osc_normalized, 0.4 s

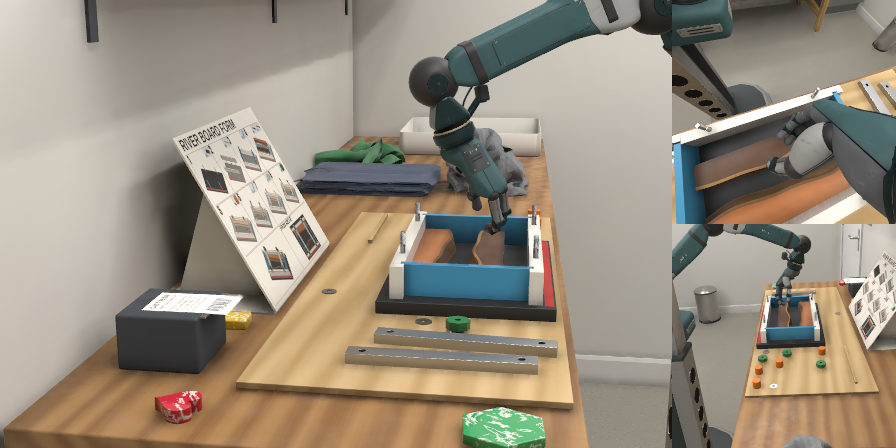R 156 -484 124, -60 -1 -80, 62 62 -47, 31, tips 15 25 124, 21 70 125, 4 72 125. Base. Camera 1685 -432 462, -96 -19 -23, -19 98 -1

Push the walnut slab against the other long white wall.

[0.004, -0.017, -0.005, -0.242, 0.177, -0.718, 0.22, 0.000, 0.000, 0.000, 0.000, 0.000, 0.000, 0.000, 0.000, 0.000, 0.000, 0.000, 0.000]
